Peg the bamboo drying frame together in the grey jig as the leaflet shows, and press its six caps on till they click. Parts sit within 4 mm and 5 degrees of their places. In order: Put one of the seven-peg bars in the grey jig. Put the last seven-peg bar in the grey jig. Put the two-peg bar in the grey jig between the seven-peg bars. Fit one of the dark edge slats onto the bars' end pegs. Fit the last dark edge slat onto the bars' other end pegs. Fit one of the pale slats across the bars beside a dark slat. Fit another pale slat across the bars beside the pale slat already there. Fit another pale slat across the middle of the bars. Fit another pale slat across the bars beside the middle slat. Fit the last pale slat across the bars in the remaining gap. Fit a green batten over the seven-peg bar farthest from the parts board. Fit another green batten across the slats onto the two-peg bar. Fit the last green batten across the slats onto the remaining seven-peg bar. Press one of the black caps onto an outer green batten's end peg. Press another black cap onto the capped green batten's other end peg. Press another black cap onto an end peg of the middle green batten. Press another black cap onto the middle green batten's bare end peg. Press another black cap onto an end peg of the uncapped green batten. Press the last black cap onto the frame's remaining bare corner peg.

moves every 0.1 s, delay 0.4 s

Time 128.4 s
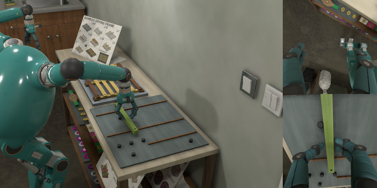C529 R481733597504600501592496538027t500477645i512522647m488522647e429643549 L319696761500600500570500429126t500575645i512426647m488426647e249658742

Rt500504500i500495500m500495500
Rt500504500i500495500m500495500
Rt500504500i500495500m500495500
Rt500499500i500498500m500498500
Rt500509496i500493497m500493497
Rt500520491i500485494m500485494
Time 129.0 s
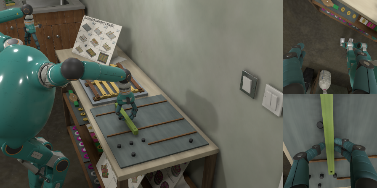C529 R481733597505600501592495538021t500480645i512518647m488518647e429643549 L319696761500600500570500429126t500575645i512426647m488426647e249658742

Rt500528486i500479491m500479491
R500499501t500526487i500480491
R500494500i500479491m500479491
R500487501
R498476504
R496468511500499501500
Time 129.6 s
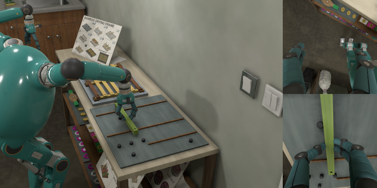C529 R481733597505600501592495538016t500483644i512516646m488516646e429643549 L319696761500600500570500429126t500575645i512426647m488426647e249658742

R492471526500494501500e506504501
R488481542500488500500e519509506
R486491550499485500500e530511511
R484497552499485500500
R484499553500485500500
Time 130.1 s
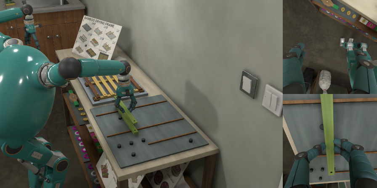C529 R478719606504600502590496544016t500483644i512516646m488516646e427643549 L319696761500600500570500429126t500575645i512426647m488426647e249658742

R484500553501485501500
R485501553501485501500
R485501553500485500500
R485500553500485500500
R485500554500485500500
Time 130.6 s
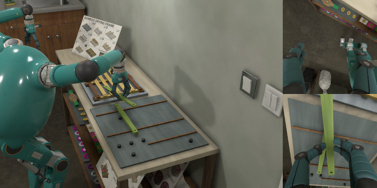C529 R471718631503600502576496565016t500483644i512516646m488516646e447651559 L319696761500600500570500429126t500575645i512426647m488426647e249658742

R485500554501485500500e532525556
R485500554501485500500e525520557
R484500553500485500500e519518559
R484500553500485500500e513515560
R485500553500485500500e507513559
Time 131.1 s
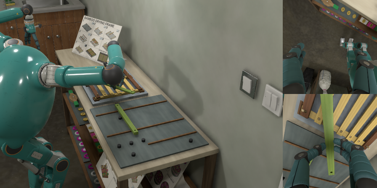C529 R462718661502600503554497584016t500483644i512516646m488516646e469666585 L319696761499600500570500429126t500575645i512426647m488426647e249658742

R485499554501484500500e501508559
R484500554501484500500
R484501553501485500500
R484500553501485500500
R485500553501485500500
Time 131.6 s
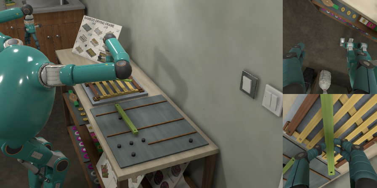C529 R454718690501600503528497596016t500483644i512516646m488516646e475674618 L319696762500600500570500429126t500575645i512426647m488426647e249658742

R485499554501485500500
R484500554501485500500
R484500554501485500500
R485500554501485500500
R485500554501485500500
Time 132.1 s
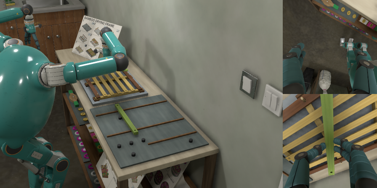C529 R445718719499600503500497600016t500483644i512516646m488516646e468676648 L319696761499600500570500429126t500575645i512426647m488426647e249658742

R485501553501485499500
R487506546501487499500
R490512537501490500500
R495515522501494500500
R499513509
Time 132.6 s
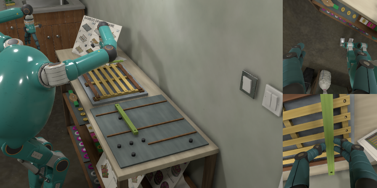C529 R437719748498600502472497596016t500483644i512516646m488516646e448674674 L319696762499600500570500429126t500575645i512426647m488426647e249658742

R501508502
hold
hold
R500502500501500500500
R500504500501500501500
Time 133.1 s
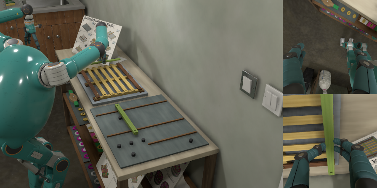C529 R434725759498600503462497593016t500483644i512516646m488516646e436675683 L319696761500600500570500429126t500575645i512426647m488426647e249658742

R501507500
R501510501
R500512500e501503501
R500511500
R500506500
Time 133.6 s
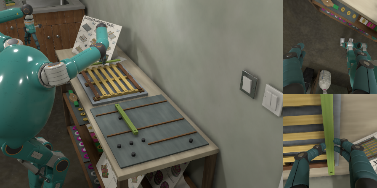C529 R434727759497600504462496592016t500483644i512516646m488516646e437676682 L319696761500600500570500429126t500575645i512426647m488426647e249658742

hold
R500500500
hold
Rt500519492i500483493m500484493
Rt500507498i500494498m500494498
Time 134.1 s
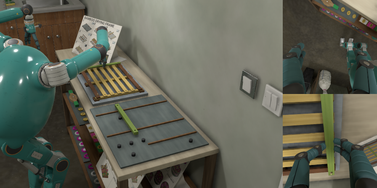C529 R434731759497600504462496593016t500483644i512516646m488516646e437678682 L319696761500600500570500429126t500575645i512426647m488426647e249658742

Rt500499500i500501500m500501500
Rt500498500i500502500m500502500
Rt500498499i500503500m500503500
hold
Rm500501500
hold
Rt500500501i500502500m500502500
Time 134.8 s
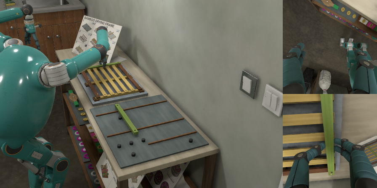C529 R434731759497600504462496593022t500480644i512518646m488519646e437678682 L319696761500600500570500429126t500575645i512426647m488426647e249658742

Rt500499501
hold
Rt500499501i500501500
Rm500501500
R500499500t500498500i500501500
R500495499t500499500
R501489496
R504482487500502500500
R507478476500505500500
R512484461500509500500
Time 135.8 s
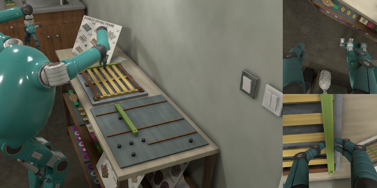C529 R434731759497600504462496592027t500477645i512522647m488521646e438678682 L319696761500600500570500429126t500575645i512426647m488426647e249658742

R514492451499512500500e544500458
R516497447499514501500
R515499446499515501500
R515500446499515500500
R516501446499514500500
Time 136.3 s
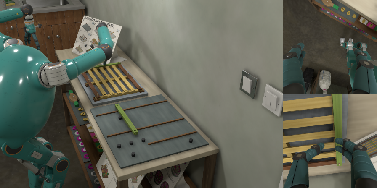C529 R438722746498600505472495596028t500477645i512522647m488522646e454676668 L319696762500600500570500429126t500575645i512426647m488426647e249658742

R516501447499514501500
R515501447499515501500e518497450
R515500447499515500500
R515500447499514500500
R515501447499514501500
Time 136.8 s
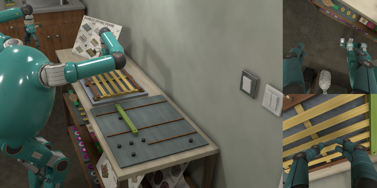C529 R446722717500600505498495600028t500477645i512522647m488522646e470678642 L319696762500600500570500429126t500575645i512426647m488426647e249658742

R516500447499515501500
R515500447499515500500
R515500448499514500500
R515500448499514500500
R515500447499514500500
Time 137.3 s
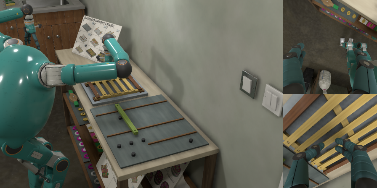C529 R455721685501600504528496596028t500477645i512522647m488522646e475675612 L319696762500600500570500429126t500575645i512426647m488426647e249658742

R515500447500514500500
R515500448500515501500
R515500448499515501500
R515500448499514500500
R515500448500514500500e455471463
